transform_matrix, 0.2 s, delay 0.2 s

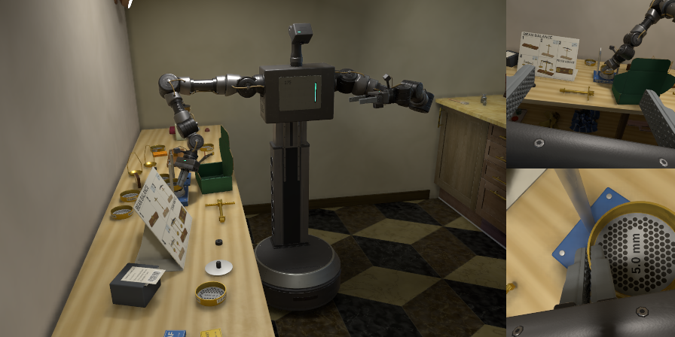R 344 -618 890, 47 -41 -78, -65 -76 0, 4. L 454 169 1251, 1 -100 -7, -99 -1 -13, 110. Base. Camera 2229 -526 1637, -93 12 -35, 14 99 -3
right matrix: 0.595 -0.652 0.470 0.344 -0.511 -0.758 -0.406 -0.618 0.621 0.001 -0.784 0.890; gripper: 0.004
left matrix: -0.126 -0.992 0.014 0.454 -0.071 -0.005 -0.997 0.169 0.990 -0.126 -0.070 1.251; gripper: 0.110
base: 0.000 0.000 0.000

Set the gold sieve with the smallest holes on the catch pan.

right matrix: 0.584 -0.652 0.483 0.340 -0.511 -0.758 -0.406 -0.617 0.631 -0.010 -0.776 0.880; gripper: 0.000
left matrix: -0.126 -0.992 0.014 0.453 -0.070 -0.005 -0.998 0.170 0.990 -0.127 -0.069 1.251
